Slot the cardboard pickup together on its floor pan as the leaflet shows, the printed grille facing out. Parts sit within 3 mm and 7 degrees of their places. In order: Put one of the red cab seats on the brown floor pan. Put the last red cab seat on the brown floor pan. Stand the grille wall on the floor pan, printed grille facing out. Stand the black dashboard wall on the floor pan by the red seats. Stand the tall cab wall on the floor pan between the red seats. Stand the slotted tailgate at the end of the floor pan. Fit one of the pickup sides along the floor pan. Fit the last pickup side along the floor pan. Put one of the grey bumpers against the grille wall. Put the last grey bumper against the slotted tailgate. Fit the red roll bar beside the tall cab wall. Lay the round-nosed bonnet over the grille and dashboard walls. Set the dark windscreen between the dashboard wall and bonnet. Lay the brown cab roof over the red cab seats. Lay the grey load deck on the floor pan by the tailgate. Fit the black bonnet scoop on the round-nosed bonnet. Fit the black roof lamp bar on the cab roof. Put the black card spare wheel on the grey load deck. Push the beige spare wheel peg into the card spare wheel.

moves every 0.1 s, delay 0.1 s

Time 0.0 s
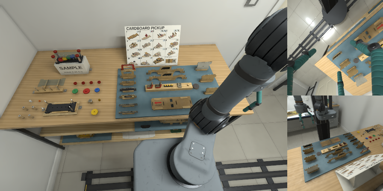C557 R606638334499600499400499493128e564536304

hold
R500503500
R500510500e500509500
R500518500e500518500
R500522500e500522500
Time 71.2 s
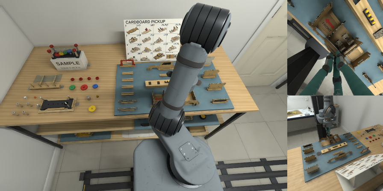C557 R549666350500600499493501600010e533542323

R499505499
R501506500
R501506500
R500504500
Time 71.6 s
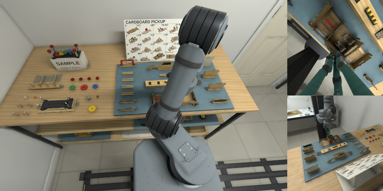C557 R549668350500600499493501600010e534543324

hold
R500500500
hold
hold
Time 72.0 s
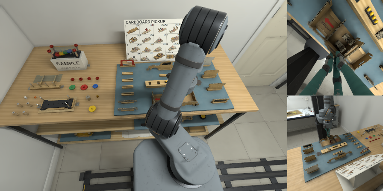C557 R549668350500600499493501600010e534543324

hold
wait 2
R499500500500500500510
hold
R500500500
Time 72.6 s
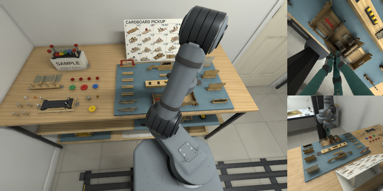C557 R549668350500600499493501600014e534543324

hold
hold
hold
R500493500
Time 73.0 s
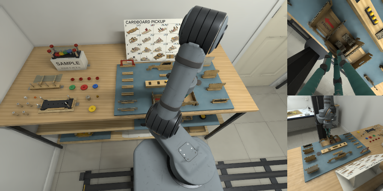C557 R549668350500600499493501600020e534543325

R500486500
R500481500501500500500
R499480503501500500508
R499482516
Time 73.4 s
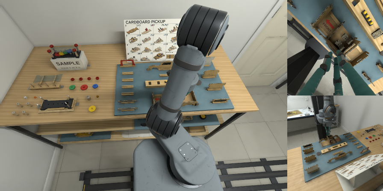C557 R549660350500600500493500600020e530540319

R498486532
R497491545499500500500
R497494553
R497496556
